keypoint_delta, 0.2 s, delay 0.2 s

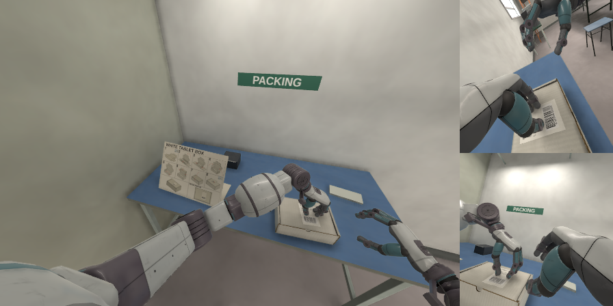R 500 565 306, -36 66 67, 17 -66 74, 61, tips 21 17 153, 30 98 155, 6 99 155. L 389 651 428, 4 100 0, -100 4 2, 25, tips 21 -36 153, 30 -81 154, 5 -80 154. Base. Head 17 36. Camera 1552, 0 58 81, 100 0 0

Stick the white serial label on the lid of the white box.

R509493496506500500504507495t500500500i500500500m500500500 L498490490495501500503501499t500500500i500500500 B500500500
